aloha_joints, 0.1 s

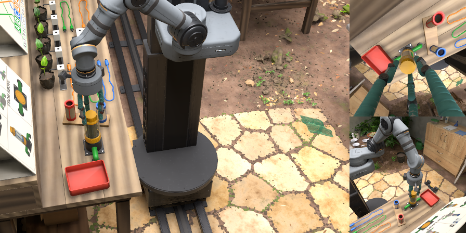R joints 16 61 38 104 -11 44 170, 298 -406 169, 0 1 -100, -98 -21 0, 53. Torso joints 786. Base. Camera 1630 -483 1494, -68 20 -71, 23 97 5
[0.279, 1.058, 0.664, 1.822, -0.194, 0.768, 2.963, 0.42, 0.786, 0.000, 0.000, 0.000]

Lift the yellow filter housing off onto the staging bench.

[0.279, 1.058, 0.665, 1.822, -0.194, 0.768, 2.964, 0.10, 0.786, 0.000, 0.000, 0.000]
